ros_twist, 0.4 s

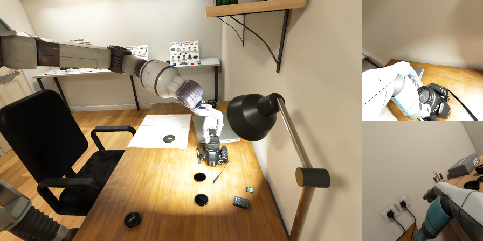R 459 -578 916, 88 32 -35, 39 -90 17, 119, tips 21 -14 152, 30 130 154, 6 130 155. L 767 241 868, -4 -9 -100, -82 -57 8, 34, tips 21 -21 153, 21 -95 155, 8 -55 79. Base. Camera 571 -462 1348, 7 88 -47, 99 -13 -9

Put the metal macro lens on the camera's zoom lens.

right_twist: {linear: {x: 0.000, y: 0.000, z: 0.000}, angular: {x: 0.00, y: 0.00, z: 0.00}}
right_gripper: {position: 0.119}
right_thumb: {thumb_x: 0.000, thumb_y: 0.000, thumb_z: 0.000}
right_index: {index_x: 0.000, index_y: 0.000, index_z: 0.000}
right_middle: {middle_x: 0.000, middle_y: 0.000, middle_z: 0.000}
left_twist: {linear: {x: -0.002, y: -0.003, z: -0.001}, angular: {x: -0.05, y: -0.16, z: -1.58}}
left_gripper: {position: 0.019}
left_thumb: {thumb_x: 0.000, thumb_y: 0.000, thumb_z: 0.000}
left_index: {index_x: 0.000, index_y: 0.000, index_z: 0.000}
left_middle: {middle_x: 0.000, middle_y: 0.000, middle_z: 0.000}
cmd_vel: {linear: {x: 0.000, y: 0.000}, angular: {z: 0.000}}
